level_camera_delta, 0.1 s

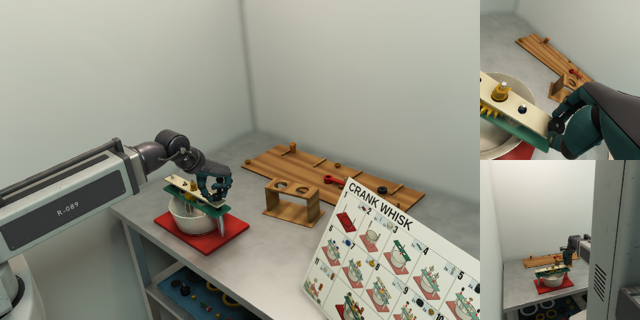R -145 689 1111, -1 100 0, 78 1 63, 21, tips 15 29 122, 24 64 123, 6 66 123, -8 30 74, -17 31 65. Base. Camera 1701, -5 47 88, 99 11 0

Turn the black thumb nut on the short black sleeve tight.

R502500501499554499485t501515495i499494499m500490496r500499496l501499496 B500500500
